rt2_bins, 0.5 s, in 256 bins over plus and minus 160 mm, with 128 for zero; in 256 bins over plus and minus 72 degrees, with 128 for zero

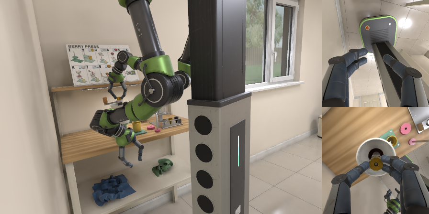R 546 -5 1132, 12 -12 -99, -70 -72 0, 24, tips 0 -21 145, 12 20 147, -12 20 147. L 225 152 873, -19 -16 -97, -20 -96 20, 34, tips 0 26 145, 12 -25 146, -12 -25 146. Base. Camera -421 602 1255, 70 -69 -18, -71 -70 -7

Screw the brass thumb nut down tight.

0 127 127 127 128 128 228 196 128 127 128 128 130 128 128 130 128 128 128 128 128 128 128 187 128 128 128 128 128 128 128 128 128 128 128 128
